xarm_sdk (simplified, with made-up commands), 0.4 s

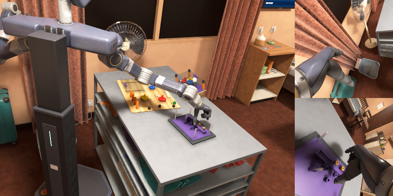R 268 -728 64, -16 -20 -97, 80 -60 0, 71, tips 15 -11 123, 15 105 124, 7 44 74, -10 40 66, -22 39 59. L 367 494 325, 0 0 -100, -100 0 0, 96, tips 15 12 123, 21 -106 124, 4 -106 125, -13 -107 122, -28 -104 102. Base. Camera -1013 -669 924, 84 19 -52, 28 -96 10
right.set_servo_cartesian([268.2, -727.5, 63.6, -179.8, 14.9, 53.1])
right.set_gripper_position(625)
right.move_thumb(15.2, -11.2, 123.0)
right.move_index(15.4, 105.1, 123.9)
right.move_middle(6.5, 43.7, 74.5)
right.move_ring(-9.6, 40.2, 65.7)
right.move_little(-21.5, 39.1, 59.2)
left.set_servo_cartesian([367.3, 494.3, 325.0, 179.8, -0.1, -90.0])
left.set_gripper_position(850)
left.move_thumb(15.0, 12.0, 123.1)
left.move_index(21.1, -105.7, 124.2)
left.move_middle(4.0, -106.2, 125.3)
left.move_ring(-12.5, -106.9, 121.5)
left.move_little(-28.1, -104.4, 102.2)
base.move(0.0, 0.0, 0.0)

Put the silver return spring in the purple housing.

right.set_servo_cartesian([292.7, -695.5, 102.8, -180.0, 15.0, 51.0])
right.set_gripper_position(349)
right.move_thumb(15.1, 12.6, 124.3)
right.move_index(15.1, 83.9, 125.2)
right.move_middle(6.6, 43.8, 73.7)
right.move_ring(-9.7, 40.1, 65.7)
right.move_little(-21.4, 39.1, 59.3)
left.set_servo_cartesian([367.2, 494.0, 325.2, 179.9, -0.1, -90.0])
